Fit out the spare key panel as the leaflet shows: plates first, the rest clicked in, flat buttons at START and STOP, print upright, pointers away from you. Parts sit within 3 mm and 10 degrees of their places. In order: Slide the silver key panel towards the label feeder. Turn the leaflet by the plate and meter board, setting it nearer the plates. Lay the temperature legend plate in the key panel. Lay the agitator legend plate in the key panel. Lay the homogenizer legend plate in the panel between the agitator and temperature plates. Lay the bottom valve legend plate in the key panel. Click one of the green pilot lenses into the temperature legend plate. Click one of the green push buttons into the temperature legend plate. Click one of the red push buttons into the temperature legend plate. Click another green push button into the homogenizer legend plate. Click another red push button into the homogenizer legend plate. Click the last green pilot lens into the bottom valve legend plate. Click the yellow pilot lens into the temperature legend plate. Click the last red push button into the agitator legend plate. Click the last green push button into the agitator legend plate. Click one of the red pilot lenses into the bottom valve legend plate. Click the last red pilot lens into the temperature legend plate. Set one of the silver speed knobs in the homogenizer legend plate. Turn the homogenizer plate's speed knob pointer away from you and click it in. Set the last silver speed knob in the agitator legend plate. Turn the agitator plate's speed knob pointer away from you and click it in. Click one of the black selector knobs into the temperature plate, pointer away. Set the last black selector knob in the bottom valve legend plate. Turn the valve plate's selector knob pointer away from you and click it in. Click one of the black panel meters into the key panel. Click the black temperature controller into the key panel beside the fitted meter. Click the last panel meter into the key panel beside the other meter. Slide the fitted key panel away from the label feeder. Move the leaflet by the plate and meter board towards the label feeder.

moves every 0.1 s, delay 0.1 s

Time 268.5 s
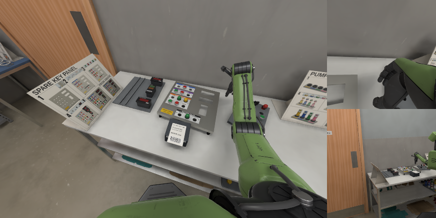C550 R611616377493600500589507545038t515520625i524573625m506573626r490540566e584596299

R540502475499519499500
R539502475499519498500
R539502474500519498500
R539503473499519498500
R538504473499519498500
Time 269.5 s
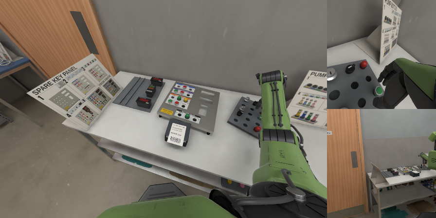C550 R648620352499600501598502482038t515520625i524573625m506573626r490540566e600591288

R512515488499507499500
R505510494
hold
hold
hold
R500508500
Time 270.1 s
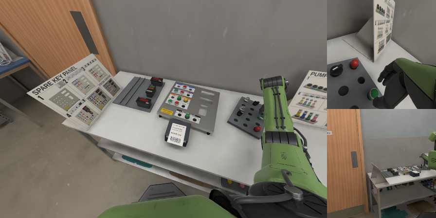C550 R652625348500600500597500474038t515520625i524573625m506573626r490540566e602591286

R501516500
R501519500500499500500
R500515500t500506500i500496500m500495500
R500510500t500507500i500495500
R500505500t500507500i500495500m500494500
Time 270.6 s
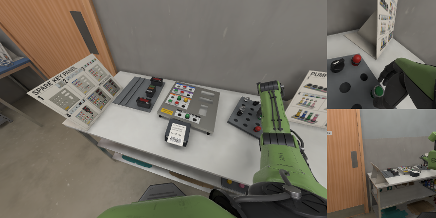C550 R653633348500600500597500475033t515523625i524571625m506571626r490540566e601593285

R500502500t500506500i500495500m500494500
Rt500501500i500495500m500494500
Ri500495500m500499499
Rt500504499i500499500m500498499
Rt501511497i499499499m500496498r500500499
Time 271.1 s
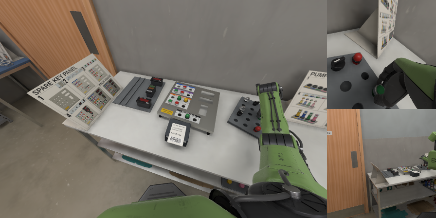C550 R653633348500600500597500475025t515526625i524564626m506566626r490540566e601593285

Rt501516496i499496499m500493498r500500497
Rt501513497
R500498500i499495499r500500497
R500496500r500500497
R500493500
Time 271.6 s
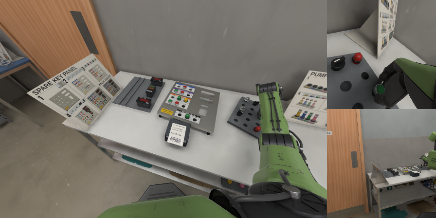C550 R653633348500600500597500475022t515528625i524565626m507566626r490541562e601593285

R500491500r500500497
R499489500
R499487500r500501497
R500482500
R499478501
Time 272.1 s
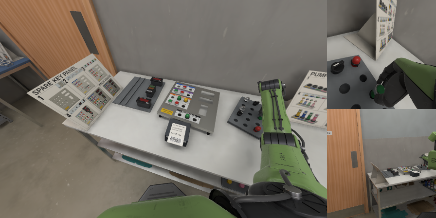C550 R653628348500600500597500475022t515528625i524565626m507566626r490541558e602591286

R491474506500495500500r500501498
R482472513500490500500
R473473518500485500500
R467478521500483500500
R464482521500482500500
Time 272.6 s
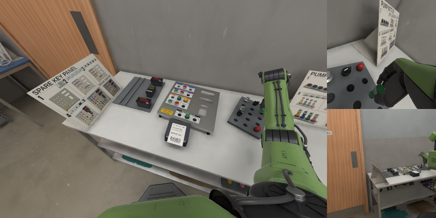C550 R646615353500600500599500488022t515528625i524565626m507566626r490542556e601590288

R463484520500481500500
R461488518499481500500
R460490517499481500500
R459493516500481500500
R458495516500482500500
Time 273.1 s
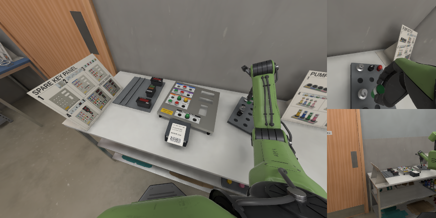C550 R624607363500600500597500526022t515528625i524565626m507566626r490542556e594595292

R458497515500482501500
R458496515500482501500
R461495515500482500500
R465494514501484500500
R470495512501487500500
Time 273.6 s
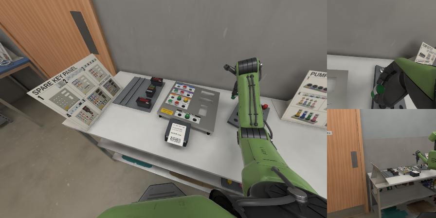C550 R604605371500600500583500556022t515528625i524565626m507566626r490542556e584599296

R476497509500490500500
R486498505500494500500
hold
hold
R500500501
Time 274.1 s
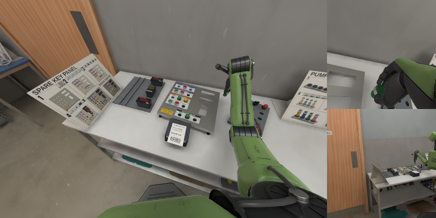C550 R595604374500600500575499566022t515528625i524565626m507566626r490542556e581600298

B500500501
B500500511
B500500528
R498500500500500500500 B500500546
B500500557
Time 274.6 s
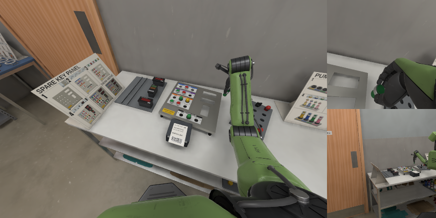C550 R595604374500600501575500566022t515528625i524565626m507566626r490542556e578600300

R498500501 B500500557
B500500548
R501499499 B500500531
hold
R502500499
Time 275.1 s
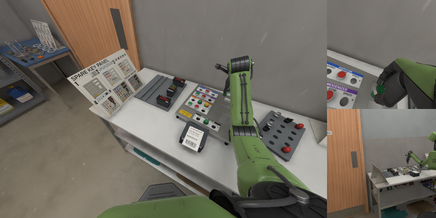C550 R595604374500600500575500566022t515528625i524565626m507566626r490542556e581600298

Rt500511497i500495498r500501500
hold
hold
hold
hold
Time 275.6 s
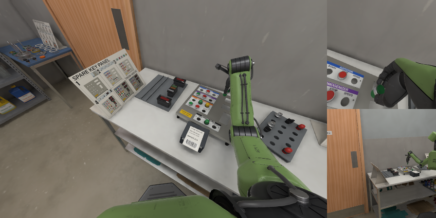C550 R595604374500600500576500566022t514528625i524564625m507566626r490543556e581600298

R496499509500496501500
R490499519500492501500
R483499529500488501500
R479499535500486501500
R475502539500484501500
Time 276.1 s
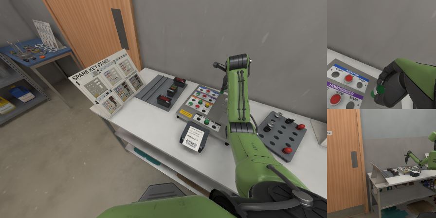C550 R592604381499600500569501573022t514528625i524564625m507566626r490543556e576598302

R473505541500483500500t501514497i499495499m499492498
R472512537501484500500t502515496i498494498m499492497
R471518532501485499500t502516496m499491497
R474522524501487499500i499493498
R479521517501490499500m500492497
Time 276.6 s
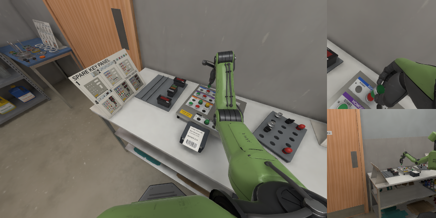C550 R578609400499600499545502589022t515528625i524565625m506565626r490543556e564590312

R486521510501494499500
R492518506501497500500t501513497i499494499
R496512502t501511497i499495499m500494498
hold
hold
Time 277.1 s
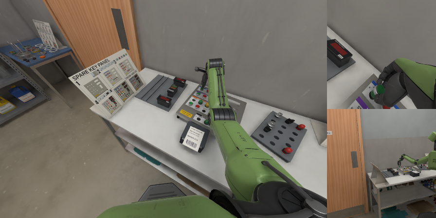C550 R571619406500600500536500593022t515528625i524564625m506565626r490543556e560591312

R500499500
hold
R502500501
R502501501500499499500
R502503500
R500505500500500500500
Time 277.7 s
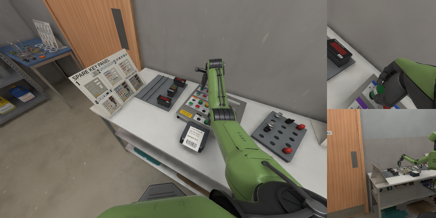C550 R572619406501600500535500594022t515528625i524564625m506565626r490543556e560591312

R500506500
R500506500
R500506499
R499505500
R499505500
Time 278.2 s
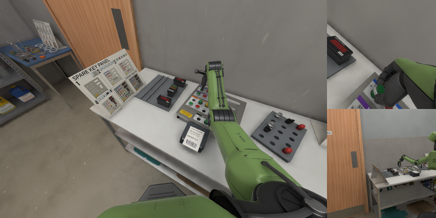C550 R572622406500600500535500594022t515528625i524564625m506565626r490543556e560592312

R500506500
R500506499
R500506500
R499505500
R499503500
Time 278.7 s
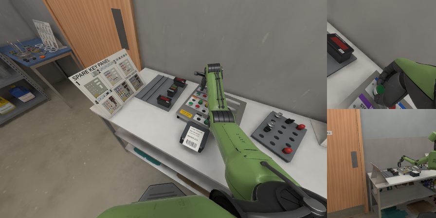C550 R572625406500600500535500594022t515528625i524564625m506565626r490543556e560593311

hold
R500500500
hold
Rt500508498i499496499m500495498
Rt500503500i500499500m500498500
Rt500499500i500501500m500501500
R500499500t500498500i500502500m500502500
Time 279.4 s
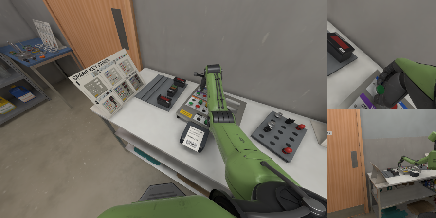C550 R572626406500600500535500594024t515527625i524565625m506566626r490543556e560593311

R500498500t500497500i500504500m500503500
R500493500t500497500i500504500m500504500
R500488500t501507499i499495500m500494499r500497510
R500489500i499495500m500493499
R500493500i500495500
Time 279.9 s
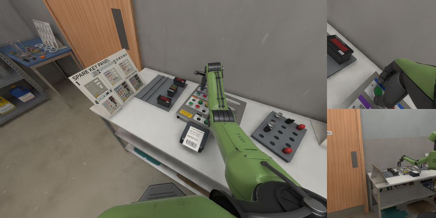C550 R572622406500600500535500594024t515527625i524566625m506566626r490541561e560593312

Rt500504500i500495500m500495500
Ri500495500m500495500
Rt499503500i500495500m500495500
R500501500t500504500i500495500m500495500
R500502500t500504500i500495500m500495500
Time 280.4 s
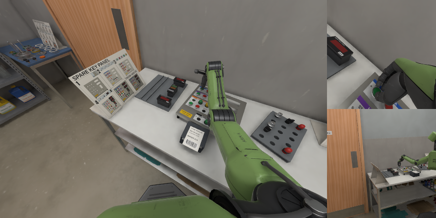C550 R572621406500600500535500594008t515534624i524558626m506557625r490540566e560592312

R500504500t500504500i500494500m500495500
R500506500t500504500i500494500m500495500
R500509499t500504500
R500510499t500504500
R500513499t500504498i499497498m500499499
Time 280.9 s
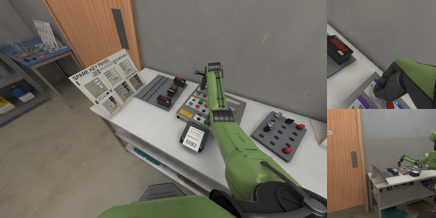C550 R572623407500600501535499594000t515539625i524551626m506550625r490540566e560593312

R500516500t501506497i498495498m500498498r500500498
R501518500r500500497
R501518499t501507498
Rr500500497
hold
hold
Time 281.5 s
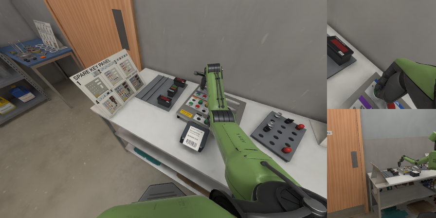C549 R572623408500600502535498594000t514538624i523551626m506549624r490540561e560593313

R502508499
R502498499
R502488499i499495498r500501499
R504479498500501500500
R513473495500504500500t500499500i501503500m500504501r500500501
